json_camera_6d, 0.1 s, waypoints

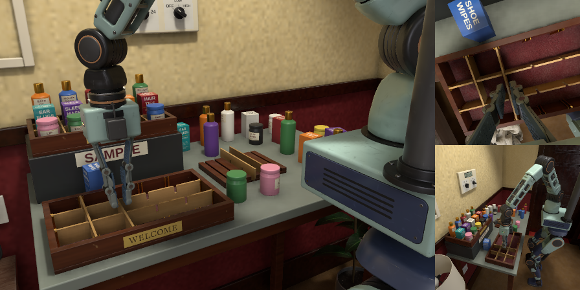R -192 98 717, 2 94 33, 88 -18 44, 14. Base. Camera 1192, -2 -94 -33
{"arm": {"position": [-0.192, 0.098, 0.717], "rotation": [-0.478, -0.282, 0.832, 0.878, -0.175, 0.445], "gripper": 0.014}, "base": [0.000, 0.000, 0.000]}

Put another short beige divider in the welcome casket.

{"arm": {"position": [-0.113, 0.060, 0.788], "rotation": [-0.482, -0.282, 0.830, 0.876, -0.177, 0.449], "gripper": 0.017}, "base": [0.000, 0.000, -0.001]}
